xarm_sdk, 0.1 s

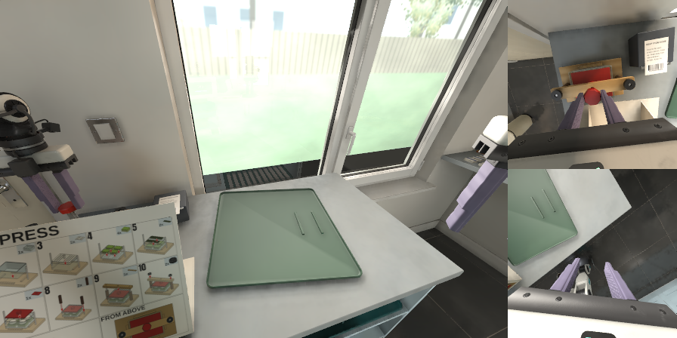R 361 -354 305, 0 1 -100, -48 -88 -1, 60. L 514 529 194, 0 0 -100, 34 -94 0, 41. Base. Camera 160 3 528, 86 3 -51, 3 -100 0
right.set_servo_cartesian([360.9, -354.3, 305.4, -179.5, 0.1, -28.5])
right.set_gripper_position(402)
left.set_servo_cartesian([514.4, 529.3, 194.0, 180.0, 0.1, 19.7])
left.set_gripper_position(269)
base.move(0.0, 0.0, 0.0)

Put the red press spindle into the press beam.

right.set_servo_cartesian([360.6, -354.3, 305.2, -179.5, 0.1, -28.5])
left.set_servo_cartesian([515.4, 529.3, 191.0, 179.9, 0.1, 19.7])
left.set_gripper_position(198)
